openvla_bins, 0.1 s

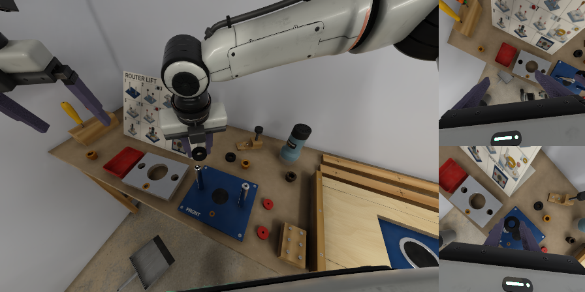R -60 14 430, -6 47 88, 97 -17 15, 43. L -349 -56 351, -4 52 85, 98 -13 13, 128. Base. Head -6 47. Camera 514, 0 -68 -73

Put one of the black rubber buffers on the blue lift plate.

128 135 129 128 131 131 81 128 128 128 128 128 128 255 128 128 128 128 128
